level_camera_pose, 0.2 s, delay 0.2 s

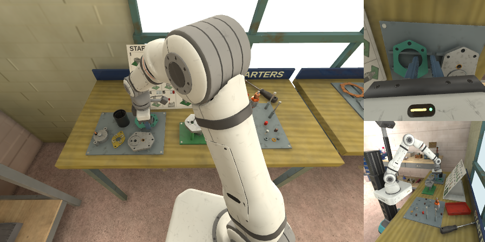R -152 578 435, 0 100 1, 14 1 -99, 26. Camera 605, 0 79 61, 100 0 0
R462644359500600501514501401026

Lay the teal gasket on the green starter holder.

R462646359500600501514501401027
